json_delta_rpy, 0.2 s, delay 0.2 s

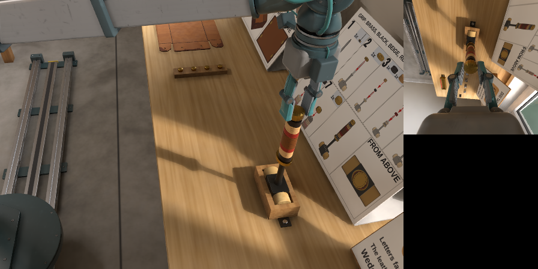R 829 -321 257, 0 0 -100, 99 17 0, 29. Camera 570 -795 703, 13 69 -71, 99 -17 2

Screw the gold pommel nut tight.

{"arm": {"position": {"x": -0.3, "y": -0.5, "z": -0.3}, "rotation": {"roll": 0.0, "pitch": 0.0, "yaw": -25.6}, "grip": 0.21}}
